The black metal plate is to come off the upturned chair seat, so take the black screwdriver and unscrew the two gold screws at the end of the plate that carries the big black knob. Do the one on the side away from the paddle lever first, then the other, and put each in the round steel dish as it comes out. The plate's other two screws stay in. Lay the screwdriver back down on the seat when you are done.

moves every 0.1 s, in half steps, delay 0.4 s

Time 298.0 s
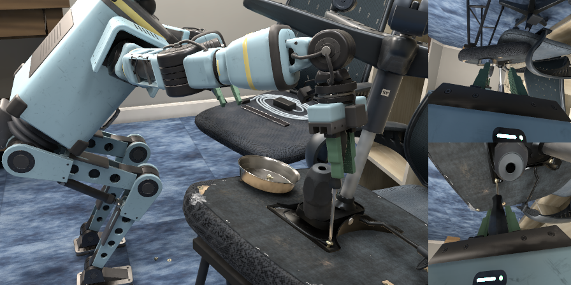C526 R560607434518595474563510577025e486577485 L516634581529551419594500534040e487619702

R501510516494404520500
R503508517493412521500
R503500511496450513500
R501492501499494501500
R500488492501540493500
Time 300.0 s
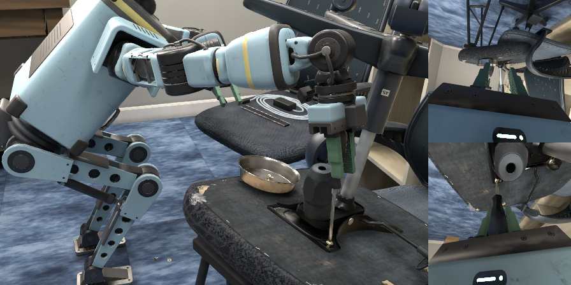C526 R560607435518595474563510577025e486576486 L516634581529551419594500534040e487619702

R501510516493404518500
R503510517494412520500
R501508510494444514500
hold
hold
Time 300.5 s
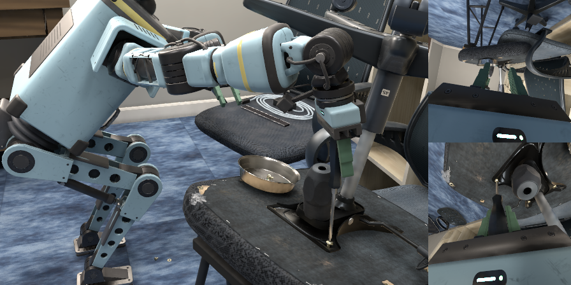C526 R561608438522597488487515598025e488575487 L516634581529551419594500534040e487619702

hold
R500500497
R500494497500504500500
R501490499500508497500
R500488500499510496500
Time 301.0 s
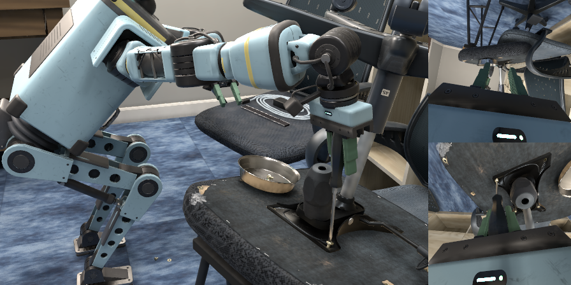C526 R561608440518598492455515588025e493574491 L516634581529551419594500534040e487619702

R493490496499508496500
R486492494
R472486494499500496500
R458478497
R443468505504498496500
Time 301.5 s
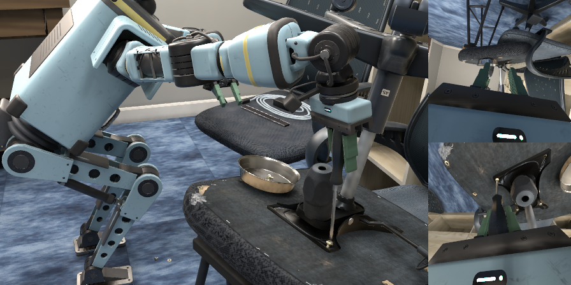C526 R561606440519598491460517590025e492573490 L516634581529551419594500534040e487619702

R436462515509498497500
R452472514507498499500
R474486508506498500500
R487492507
R489492506
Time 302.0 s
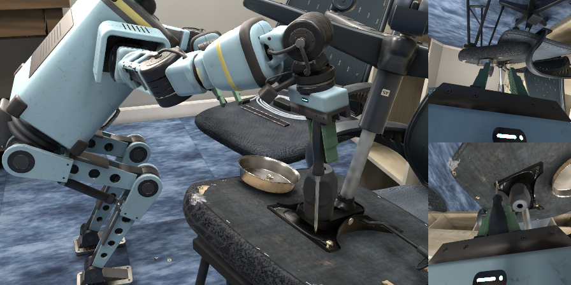C526 R551600440523597492461517590025e480579482 L516634581529551419594500534040e487619702

R490492507503500500500
R490494507504498501500
R491494506
R490492504503500500500
R491490508503500500500
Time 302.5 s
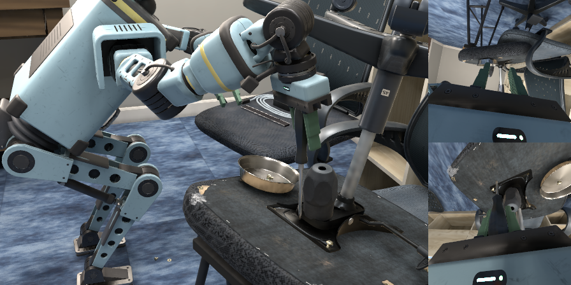C526 R544596442524597496460514591025e476585479 L516634581529551419594500534040e487619702

R493490510503498500500
R491492508503498500500e489494497
R489494506503500500500e482492496
R486494503504500499500e480490494
R486494506e483494494
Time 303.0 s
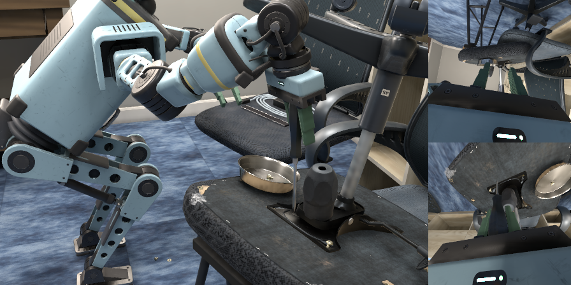C526 R542594444524597499459511591025e476585479 L516634581529551419594500534040e487619702

R489492506504500501500e487492498
R489494506504498501500e490492498
R486494508504498499500e484498496
R483490517507498496500e479500493
R480488522510498496500e473500493
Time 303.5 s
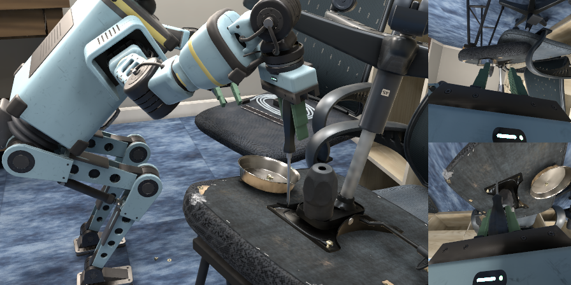C526 R539593445524597502459508591025e472583478 L516634581529551419594500534040e487618702

R481488524510498496500e469498494
R481490524509498494500e465496493
R481490527510498493500e459494493
R480490539513498487500e441494491
R481494555520496480500e419494492
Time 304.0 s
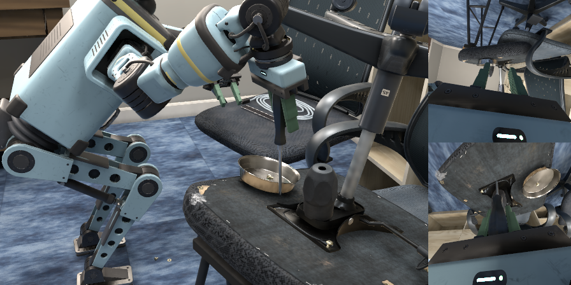C526 R535590450527596509457504590025e466582477 L516634581529551419594500534040e487618702

R484498566523496475500e408506495
R487500575526498469500
R489502583526496469500
R491504590526494472500
R493504596526492478500
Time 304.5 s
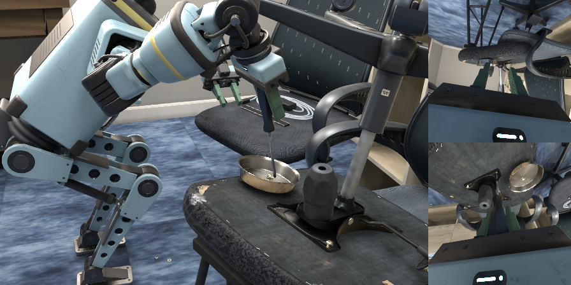C526 R530589462540589522455498589025e448582474 L516634581529551419594500534040e487619702

R496506605524488482500
R499508613523486489500
R502508622523484495500
R502512624520482497500e507520499
R502516622517482500500e514514497
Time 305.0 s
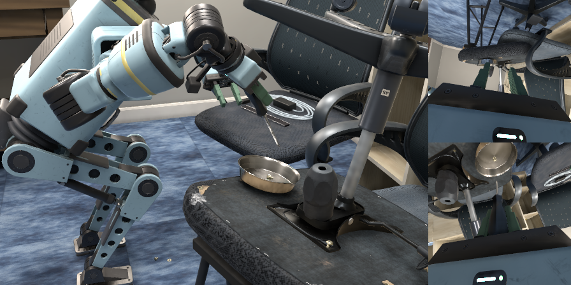C526 R528590484557571541450490586025e433589475 L516634581529551419594500534040e487619702

R500524617513480504500e524504496
R499534613506480511500e535498493
R499548607498478518500
R501560600491476525500
R499568593487476527500
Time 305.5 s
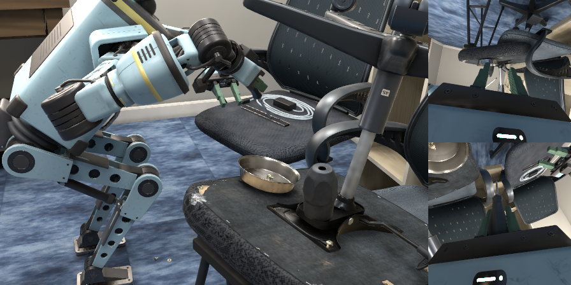C526 R529595520549560563436475573025e432595475 L516634581529551419594500534040e487619702

R498570592486476528500
R495566589486478528500
R494560585486480525500
R491546573490484518500
R490534561494490511500
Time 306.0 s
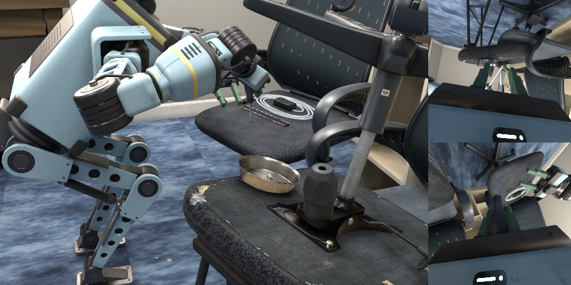C526 R528609545524571566429466562025e447592473 L516634581529551419594500534040e487619702

R490520544496494507500
R491510528
R496502516
R497500506
hold
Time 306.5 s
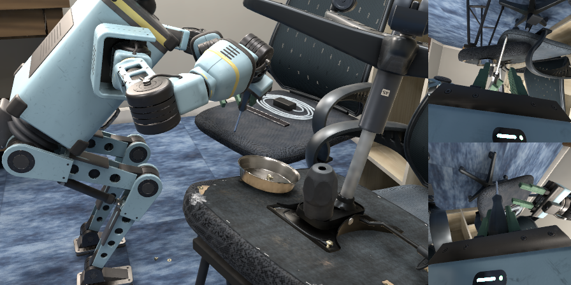C526 R526623566499579561427458554025e474593478 L516634581529551419594500534040e487619702

hold
L504508487
L509516475
L514524461
L519530453e509508455
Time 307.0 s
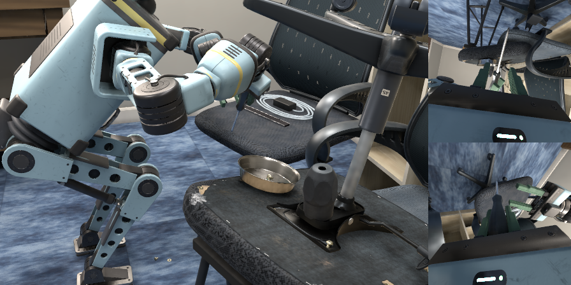C526 R525624568499580561427458554025e475593478 L516634581529551419594500534040e487619702

L516528456
L513518468
L507510485
hold
hold
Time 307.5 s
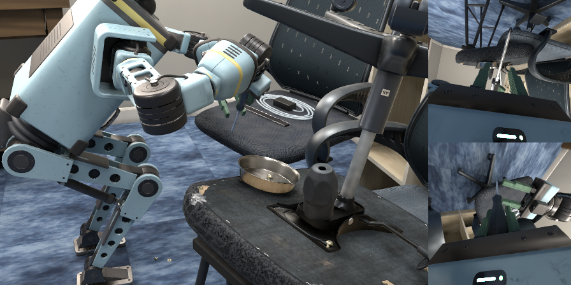C526 R525624568499580561427458554025e475593478 L519640571529551419594500534040e488621692

hold
L500500500500500500460
hold
hold
hold
hold
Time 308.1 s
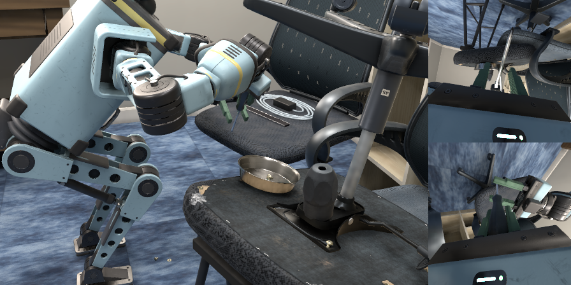C526 R525624568499580561427458554025e475593478 L520641569529551419594500534038e489622690

hold
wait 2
R500500500500500500520
hold
hold
L500498500
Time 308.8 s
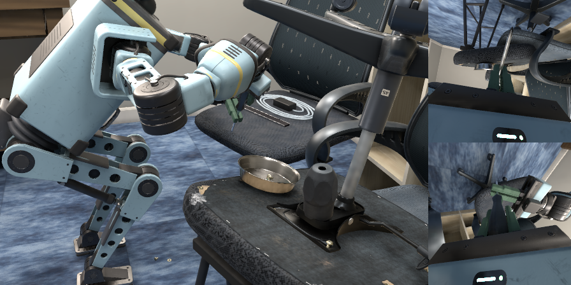C526 R525624568499580561427458554025e475593478 L520641569529551419594500534004e489622689

R501496499
R503488494
R507472487
R511456480
R514444472501502499500
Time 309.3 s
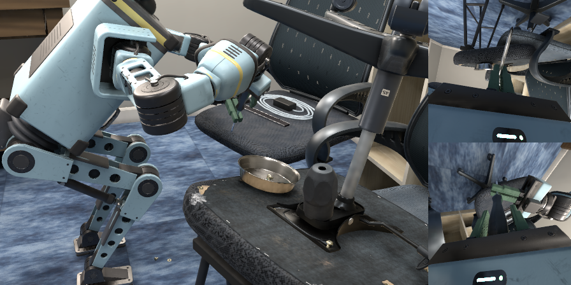C526 R525624568499580561427458554045e475593478 L520641569529551419594500534004e489622689

R519436462501502496500
R526438446501506493500
R529450430504512487500
R532466410507518479500e432500480
R532482393509524472500e410504479
